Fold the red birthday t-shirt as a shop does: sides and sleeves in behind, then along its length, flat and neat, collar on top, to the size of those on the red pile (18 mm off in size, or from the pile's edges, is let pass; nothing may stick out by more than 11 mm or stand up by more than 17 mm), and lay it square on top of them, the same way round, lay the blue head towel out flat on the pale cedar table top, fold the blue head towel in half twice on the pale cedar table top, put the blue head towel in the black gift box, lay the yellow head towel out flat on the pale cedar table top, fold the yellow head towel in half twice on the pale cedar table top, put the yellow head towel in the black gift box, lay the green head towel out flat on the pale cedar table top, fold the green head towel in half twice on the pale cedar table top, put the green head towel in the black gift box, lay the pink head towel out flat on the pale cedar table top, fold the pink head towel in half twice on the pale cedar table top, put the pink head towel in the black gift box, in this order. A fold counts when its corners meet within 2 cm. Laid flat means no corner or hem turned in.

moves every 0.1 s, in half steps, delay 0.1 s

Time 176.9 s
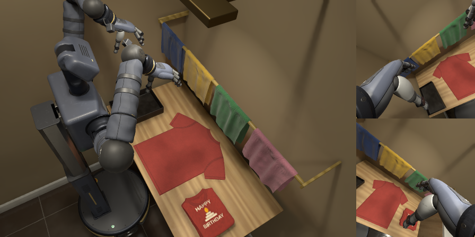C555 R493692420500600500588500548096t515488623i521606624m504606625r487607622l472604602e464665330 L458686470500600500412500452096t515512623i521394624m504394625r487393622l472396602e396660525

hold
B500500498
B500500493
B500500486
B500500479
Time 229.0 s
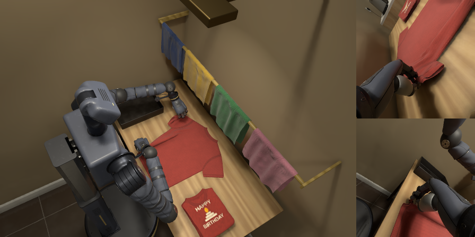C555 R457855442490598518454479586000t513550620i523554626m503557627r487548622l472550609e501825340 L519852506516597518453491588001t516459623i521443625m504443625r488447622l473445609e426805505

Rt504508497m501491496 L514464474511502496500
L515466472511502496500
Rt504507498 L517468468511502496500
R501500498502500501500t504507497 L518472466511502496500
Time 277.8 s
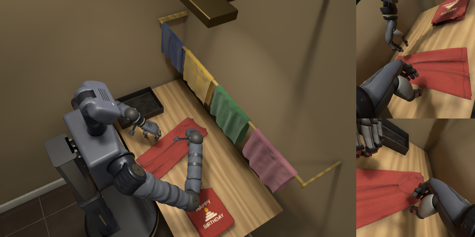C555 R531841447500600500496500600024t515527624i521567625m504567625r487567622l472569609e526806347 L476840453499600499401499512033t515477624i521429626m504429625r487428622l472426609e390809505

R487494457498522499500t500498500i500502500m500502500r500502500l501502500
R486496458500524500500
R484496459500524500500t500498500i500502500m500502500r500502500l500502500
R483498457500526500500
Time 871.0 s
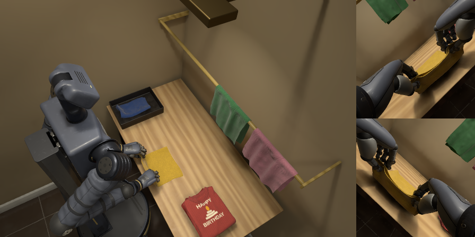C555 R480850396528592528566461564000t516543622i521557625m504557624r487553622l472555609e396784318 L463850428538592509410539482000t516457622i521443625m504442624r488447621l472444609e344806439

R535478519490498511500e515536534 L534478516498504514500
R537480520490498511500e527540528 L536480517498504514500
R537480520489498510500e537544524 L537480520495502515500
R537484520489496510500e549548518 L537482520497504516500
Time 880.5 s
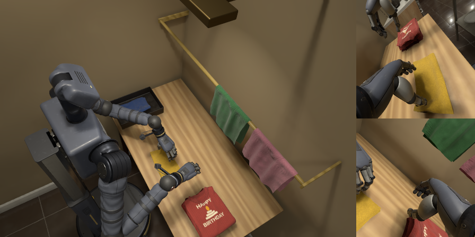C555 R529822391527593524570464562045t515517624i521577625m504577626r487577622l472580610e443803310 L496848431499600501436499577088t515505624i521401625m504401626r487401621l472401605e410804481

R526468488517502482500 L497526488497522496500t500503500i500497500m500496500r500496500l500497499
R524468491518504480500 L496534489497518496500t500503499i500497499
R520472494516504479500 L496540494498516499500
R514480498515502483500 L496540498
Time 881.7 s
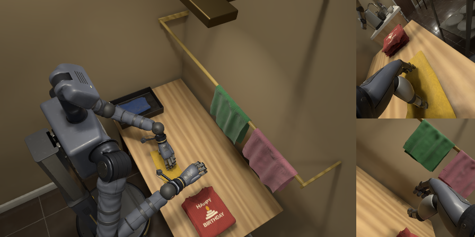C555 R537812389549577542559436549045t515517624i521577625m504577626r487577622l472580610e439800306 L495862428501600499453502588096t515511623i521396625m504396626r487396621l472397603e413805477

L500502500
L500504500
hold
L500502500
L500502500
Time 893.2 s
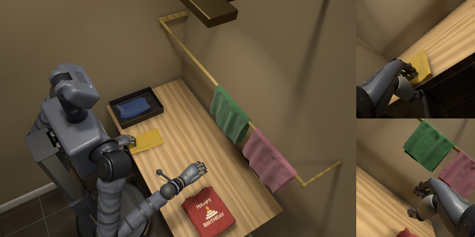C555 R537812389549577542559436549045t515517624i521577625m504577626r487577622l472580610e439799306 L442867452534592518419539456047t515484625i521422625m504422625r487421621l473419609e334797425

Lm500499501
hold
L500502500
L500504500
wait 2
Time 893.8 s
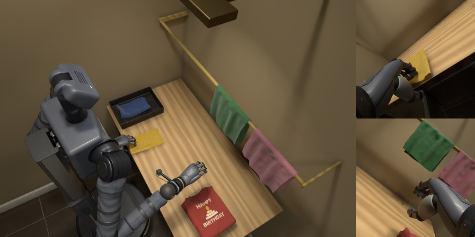C555 R537812389549577542559436549045t515517624i521577625m504577626r487577622l472580610e439799306 L442867452534592519419539456048t515485624i521422625m504422625r487421621l473419609e334797424

hold
L499504502m499500500
hold
L500506500
hold
L499504502
Lm500500501
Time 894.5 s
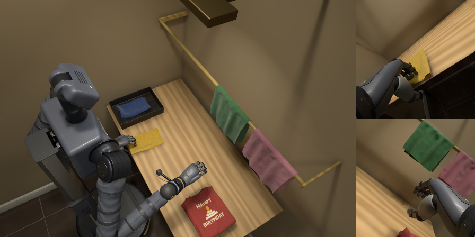C555 R537812389549577542559436549045t515517624i521577625m504577626r487577622l472580610e439799306 L442867452534592519419539457048t515485624i521422625m504421625r487421621l473419609e334797424

hold
Lt500498500i500502500m500502501r500502500l500501500
L497504501500500500500t500495500m500501500r500506500l500505500e499502506
L496506500501500498500t500497500i500502500m500502500r500502500l500503500e496500509
L496506500502500496500t500497500i500502500r500505500l500505500e496500509
L494504499503500495500t500493499i500505500m500504500
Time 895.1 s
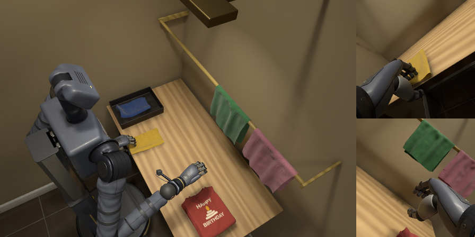C555 R537812389549577542559436549045t515517624i521577625m504577626r487577622l472580610e439799306 L442867452536591519419541457045t515482624i521423625m504421625r487425621l473423609e334797425

L493504497503500495500t500497500m500505500r500502500l500502500
L491504496503500493500t500497500i500505500m500505500r500502500l500502500
L491504496504500491500i500505500m500505500r500502500
L493504497505500489500t500497500i500506500m500505500r500504500l500504500
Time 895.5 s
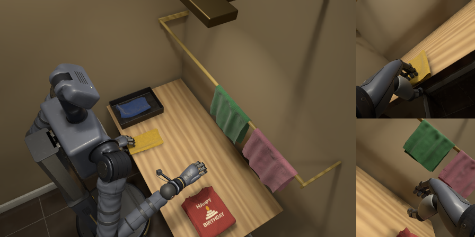C555 R537812389549577542559436549045t515517624i521577625m504577626r487577622l472580610e439800306 L441867452540589521421545458038t515478624i521426626m504424625r488428621l473426609e332797428

L493506497505500489500t500497500m500505500
L493504497506500487500t500496500i500506500m500506500r500504500l500504500
L492506494507500485500m500506499
L492504494508500484500t500496500i500506499m500506499r500504500l500503500
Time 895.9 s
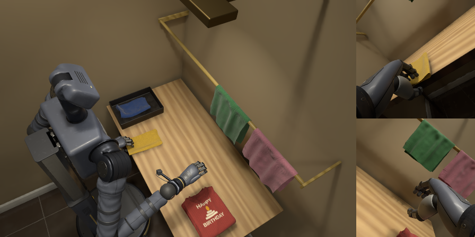C555 R537812389549577542559436549045t515517624i521577625m504577626r487577622l472580610e439799306 L440867451547584525426554460031t515475624i521430626m504428626r488432621l473430609e331797437

L491504496508502484500m500506499
L491506496510502483500t500498499i500505499m500502499r500505500l500505500
L493506497509500485500t500499500m500502500r500501500l500502500
L495504496507500485500t500498500i500502500r500503500l500503500
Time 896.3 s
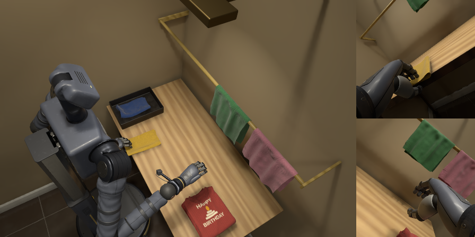C555 R537812389549577542559436549045t515517624i521577625m504577626r487577622l472580610e439800306 L438868450559575531434567465023t516471624i521434625m504433625r487437622l473434609e333800445

Lt500492498i500505498m500503499
Lt499499500i500503500m500503500r500499500l500499500
L498502499500500500500t500498500i500503500m500501500r500502500l500502500
Lt501494499i500505499m501502500
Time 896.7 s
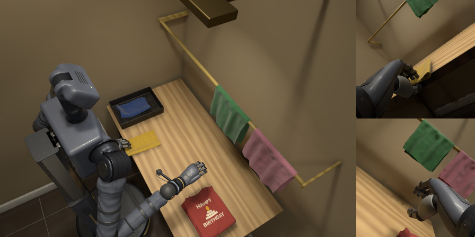C555 R537812389549577542559436549045t515517624i521577625m504577626r487577622l472580610e439800306 L438868450562571533438571467017t515467623i521435625m504435625r487437622l473435609e334800446

Lt500501500i500502499m500501499l500502500
Lt500504501i500501500m500502500r500498500l500497500
Lm500502500
Li500501500r500497499
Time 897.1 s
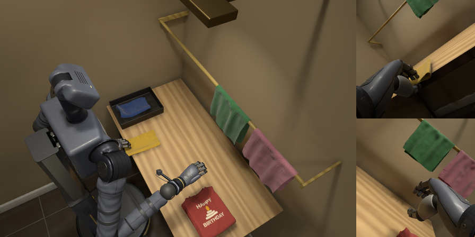C555 R537812389549577542559436549045t515517624i521577625m504577626r487577622l472580610e439800306 L438868450563571533438571467017t515468624i521436625m504435625r487437622l473436609e334800446

L499502502m500503500
Li500502500r500499500
Lt500499500l500501500
L500502500t500497499m500502499r500507500l500506500
L498498499t500491498i500505499m500504499
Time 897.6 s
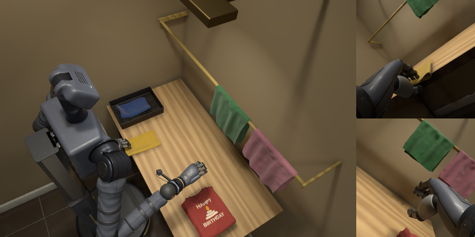C555 R537812389549577542559436549045t515517624i521577625m504577626r487577622l472580610e439800306 L438868450563571533438571467019t515470624i521436626m504436626r487435622l472434609e334800446

L498496499t500499499i500503499m500502499r500507500l500505500
L497496501t500495499i500505499m500503499
L497494501t501491497i500507498m500504499l500502500
L498492499t501486496i500508498m500504499
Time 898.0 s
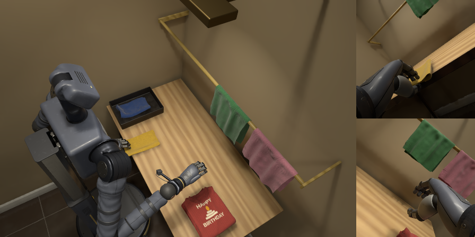C555 R537812389549577542559436549045t515517624i521577625m504577626r487577622l472580610e439800306 L437867450562571533437571467010t515464623i521440625m504439625r487442622l472441609e333800446

L498492499i500507498r500501500
L498494499t501492497i499507498m500503499r500502500l500501500
Lt501492497l500502500
L500498500i499508497r500502500
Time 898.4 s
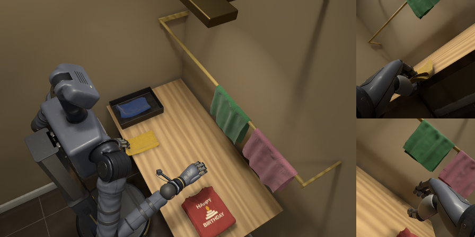C555 R537812389549577542559436549045t515517624i521577625m504577626r487577622l472580610e439800306 L437865450562571533437571467001t516458622i521442625m504441624r487443622l472442609e332799446

Lm501503499
Lt501491497
hold
Lm500503499
Lr500502500
Ll500501500
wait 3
L504494502498500504500
L507486503497500505500e491492487
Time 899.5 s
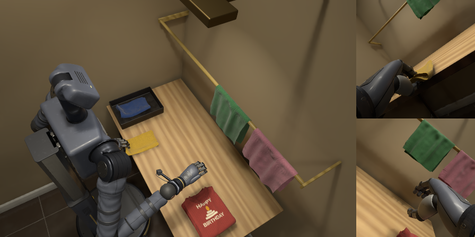C555 R537812389549577542559436549045t515517624i521577625m504577626r487577622l472580610e439800306 L437865450562571533437570467001t516458622i520442625m504442625r487446622l472445609e332799446

L511478505496500509500
L515470509494500513500m500503499
L519464511492500518500i500509497
L523458513489500519500
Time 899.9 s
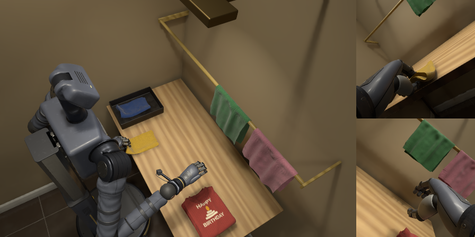C555 R537812389549577542559436549045t515517624i521577625m504577626r487577622l472580610e439799306 L440860451556577530432564464001t516458622i520442625m504442625r487446622l472445609e329796440

L523458513490500517500m500503499
L521462512492500516500t501491497e513486402
L523460513495500511500e515494434
L525456514497500507500e508508502
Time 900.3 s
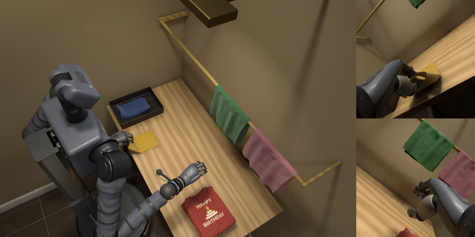C555 R537812389549577542559436549045t515517624i521577625m504577626r487577622l472580610e439800306 L444853453546585524425552460001t516458622i521442625m504442625r487446622l472445609e329793426

L526456516497500507500t501490496m500504498e503520554
L526460516497500507500
L526460516497500507500
L526460514497500507500
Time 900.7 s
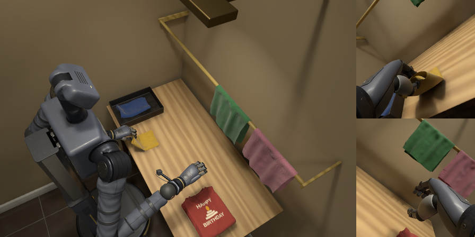C555 R537812389549577541559436549045t515517624i521577625m504577626r487577622l472580610e439800306 L449843457541588522422547458000t516458622i521442625m504443624r487446622l472445609e332798435

L527460513496500509500
L527460513496500509500
L528460515497500507500
L527460517497500507500
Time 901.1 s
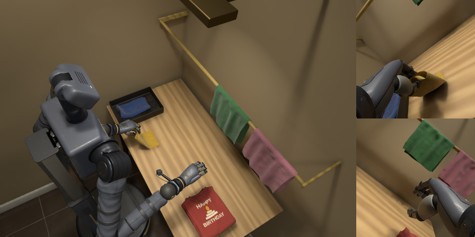C555 R537812389549577542559436549045t515517624i521577625m504577626r487577622l472580610e439800306 L454835459536591519420541457000t516458622i521442625m504443624r487446622l472445609e336802442

L528462515495502506500
L528462515496502505500
L529460518498500504500
L529460518
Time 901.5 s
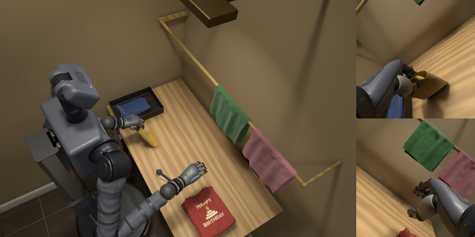C555 R537812389549577542559436549045t515517624i521577625m504577626r487577622l472580610e439800306 L460827462532593516417536457000t516458622i521442625m504443624r487446622l472445609e345808449

L530460516499500502500e555520524
L532460517498500504500
L531460519
L531462519499500502500
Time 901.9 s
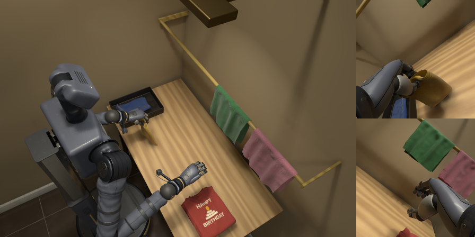C555 R537812389549577542559436549045t515517624i521577625m504577626r487577622l472580610e439800306 L467819466530594516417534456000t516458622i521442625m504443624r487446622l472445609e357812454

L531464519499500502500
L533464520
L531466519499500502500
L529468518e558502532
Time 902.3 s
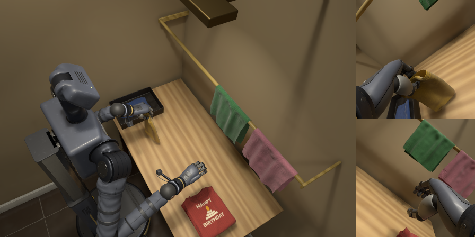C555 R537812389549577542559436549045t515517624i521577625m504577626r487577622l472580610e439800306 L474810471529595515416533456000t516458622i521442625m504443624r487446622l472445609e373815459

L528470520499500502500e553496538
L526474521e546496530
L522476524501500498500e536496521
L518478528502500496500e526496521
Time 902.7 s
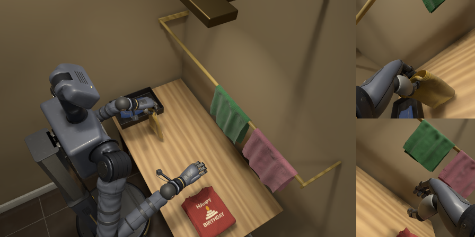C555 R537812389549577542559436549045t515517624i521577625m504577626r487577622l472580610e439800306 L480804475528595515416531456000t516458622i521442625m504443624r487446622l472445609e383815465

L514478535502500496500e518492524
L511480543502500496500e510490527
L507480547503500495500e504490530
L502482552
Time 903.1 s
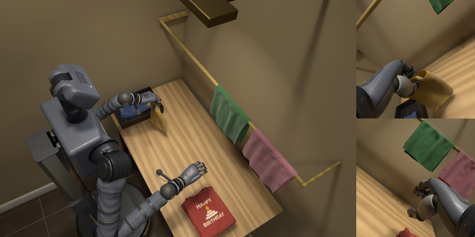C555 R537812389549577542559436549045t515517624i521577625m504577626r487577622l472580610e439799306 L483800482530594516417534456000t516458622i521442625m504443624r487446622l472445609e386813469

L501486549502500496500
L501488545502500496500
L499492535
L499494526501498498500
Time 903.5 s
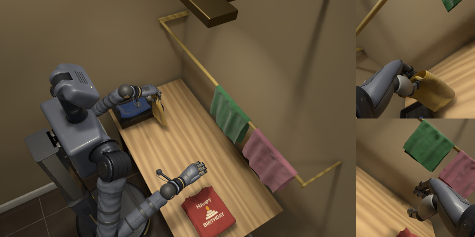C555 R537812389549577542559436549045t515517624i521577625m504577626r487577622l472580610e439800306 L483797492532593517418537457000t516458622i521442625m504443624r487446622l472445609e385811476

L500496515
L499498506501500498500
hold
hold
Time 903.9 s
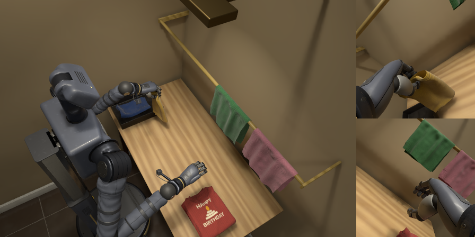C555 R537812389549577542559436549045t515517624i521577625m504577626r487577622l472580610e439800306 L483796496533593517418538457000t516458622i521442625m504443624r487446622l472445609e384811478

hold
hold
hold
hold
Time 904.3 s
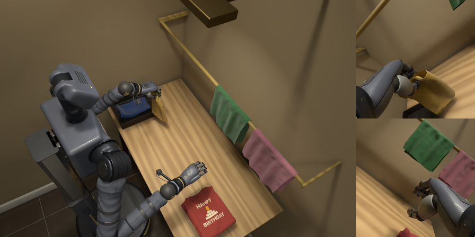C555 R537812389549577542559436549045t515517624i521577625m504577626r487577622l472580610e439800306 L483796496533593518418538457000t516458622i521442625m504443624r487446622l472445609e384811477

hold
hold
hold
hold
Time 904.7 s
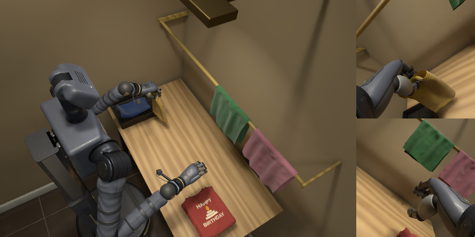C555 R537812389549577542559436549045t515517624i521577625m504577626r487577622l472580610e439800306 L483796496533593518418538457000t516458622i521442625m504443624r487446622l472445609e384811477

hold
hold
hold
hold
L500500504
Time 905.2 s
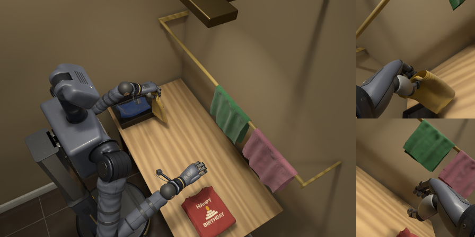C555 R537812389549577542559436549045t515517624i521577625m504577626r487577622l472580610e439800306 L483796496533593518418538457000t516458622i521442625m504443624r487446622l472445609e384811477

L497500512500502500500
L495498520500504500500
L494500528500506500500
L492500536500508500500
